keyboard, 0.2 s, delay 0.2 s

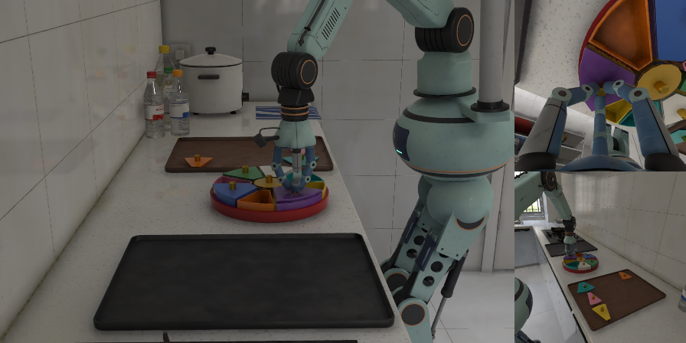R 78 444 1293, 1 100 1, -5 -1 100, 9, tips 0 -11 145, 12 7 146, -11 6 147. Base. Camera 514, 0 30 95, 100 1 0

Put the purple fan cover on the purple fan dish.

> z18
